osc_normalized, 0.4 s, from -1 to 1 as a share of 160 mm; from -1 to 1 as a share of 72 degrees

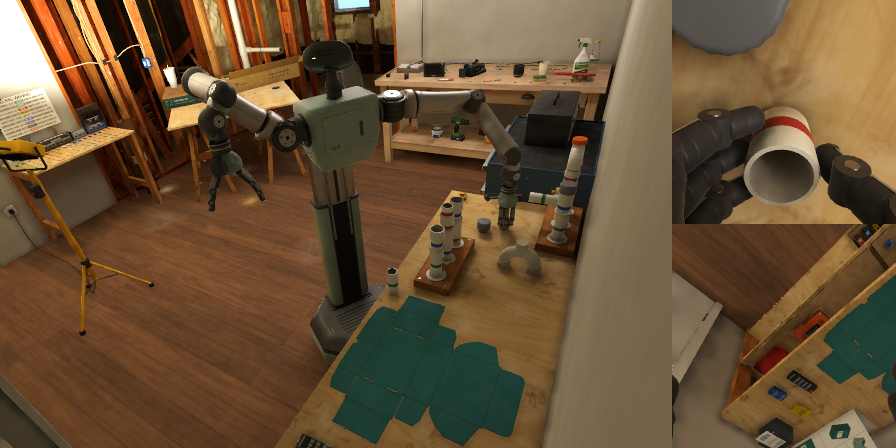R 404 -497 544, 16 -1 -99, 14 99 1, 126, tips 0 -75 145, 23 74 147, 0 74 147, -23 74 147. L 396 598 45, -1 1 -100, -76 65 1, 37, tips 0 27 146, 23 -20 146, 0 -28 148, -23 -20 146. Base. Camera 1491 -581 1102, -79 28 -55, 41 90 -13

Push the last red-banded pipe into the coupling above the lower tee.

[0.000, 0.000, 0.000, 0.000, 0.000, 0.000, -1.00, 0.000, 0.000, 0.000, 0.000, 0.000, 0.000, 0.000, 0.000, 0.000, 0.000, 0.000, 0.000, 0.000, 0.000, 0.000, 0.000, 0.000, 0.000, 0.68, 0.000, -0.124, -0.045, 0.000, 0.081, -0.017, 0.000, 0.104, -0.034, 0.000, 0.085, -0.020, 0.000, 0.000, 0.000]
